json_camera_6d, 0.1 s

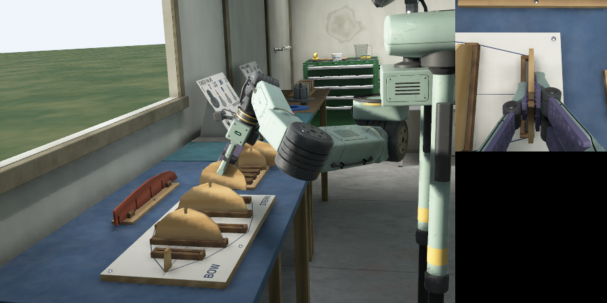R -12 46 1492, -41 85 33, 26 -23 94, 5. Base. Camera 477, -6 -97 -22
{"arm": {"position": [-0.012, 0.046, 1.492], "rotation": [-0.873, -0.471, 0.125, 0.260, -0.233, 0.937], "gripper": 0.005}, "base": [0.000, 0.000, 0.000]}

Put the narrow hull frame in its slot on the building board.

{"arm": {"position": [-0.013, 0.058, 1.488], "rotation": [-0.874, -0.470, 0.126, 0.259, -0.228, 0.939], "gripper": 0.000}, "base": [0.000, 0.000, 0.000]}
